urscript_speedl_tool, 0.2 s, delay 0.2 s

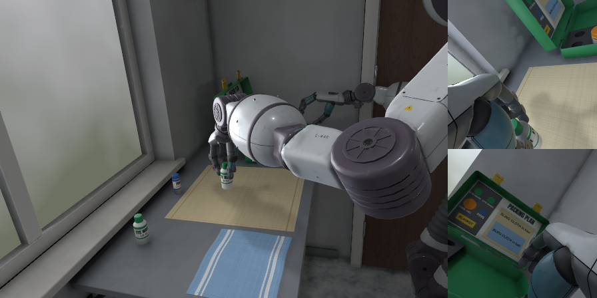R 348 444 1452, -57 79 24, -72 -62 31, 55, tips 21 20 153, 30 96 155, 6 96 154. L -32 441 947, 0 100 0, 47 0 -88, 26, tips 21 -34 153, 31 -81 154, 6 -80 154. Base. Camera 560, -3 36 93, 100 9 0

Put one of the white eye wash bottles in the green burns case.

speedl(in_tool([0.000, 0.000, 0.000, 0.00, 0.00, 0.00]), a=5) # right
rq_move(136) # right
set_thumb([0.000, 0.000, 0.000]) # right
set_index([0.000, 0.000, 0.000]) # right
set_middle([0.000, 0.000, 0.000]) # right
speedl(in_tool([0.177, -0.153, -0.018, 0.00, 0.00, 0.00]), a=5) # left
rq_move(231) # left
set_thumb([0.000, 0.000, 0.000]) # left
set_index([0.000, 0.000, 0.000]) # left
set_middle([0.000, 0.000, 0.000]) # left
set_base([0.000, 0.000, 0.00])
